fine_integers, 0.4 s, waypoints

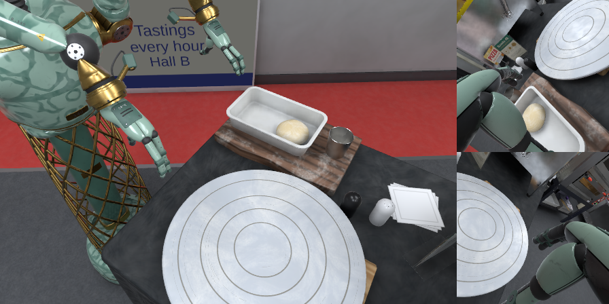R 445 2 341, 0 0 -100, 100 0 0, 81, tips 13 -10 103, 18 89 104, 3 90 105. L 288 353 290, 0 0 -100, -100 0 0, 81, tips 12 31 89, 18 -110 90, 3 -110 91. Camera 807 -167 775, -45 48 -75, 73 68 0
44546,208,34136,22206,22220,-42,8060,1258,-1032,10331,1784,8896,10429,337,8961,10529,28763,35336,28990,22208,-22205,3,8060,1245,3110,8927,1788,-11035,8975,331,-11047,9084

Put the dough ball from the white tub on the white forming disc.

44540,190,26258,22215,22213,-18,8060,1258,-1031,10331,1785,8896,10429,337,8961,10529,28754,35326,21156,22206,-22220,4,8060,1261,3136,8904,1780,-11008,8990,335,-11061,9058
